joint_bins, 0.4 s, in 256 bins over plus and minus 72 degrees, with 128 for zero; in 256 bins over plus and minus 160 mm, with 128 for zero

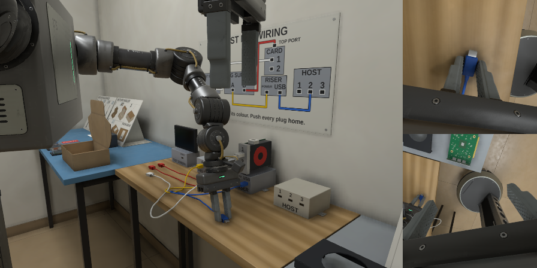R joints 147 45 -123 133 -73 35 -149, 380 -310 379, 0 0 -100, -64 -77 0, 110. L joints 87 7 -124 94 -41 -7 -83, 481 14 14, 5 -25 -97, -98 -19 0, 22. Torso joints 753. Camera 243 -630 375, 27 94 -19, 96 -27 -2

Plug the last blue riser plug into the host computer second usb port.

128 128 128 128 128 128 128 255 129 128 129 129 127 128 129 0 128
